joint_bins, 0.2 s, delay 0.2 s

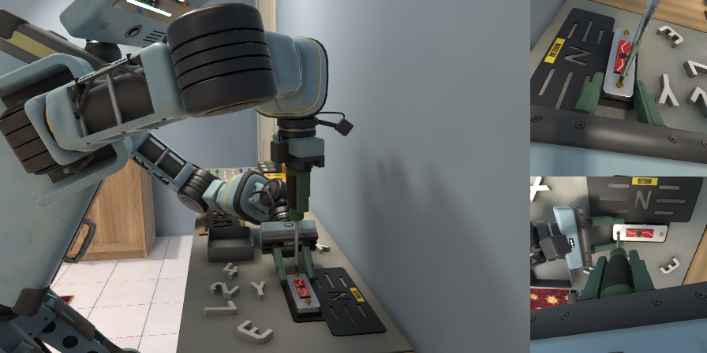R joints -38 132 73 116 -76 83 -124, 457 -216 165, 1 1 -100, 15 -99 -1, 29. L joints 74 1 -62 80 -103 52 -43, 457 -212 20, -9 -86 -50, -99 10 -1, 42. Torso joints 378. Base. Camera 235 -927 381, 22 95 -22, 97 -23 -1

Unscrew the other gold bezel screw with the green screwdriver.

136 99 127 143 122 125 116 0 140 118 120 121 116 136 147 129 128 128 128 128
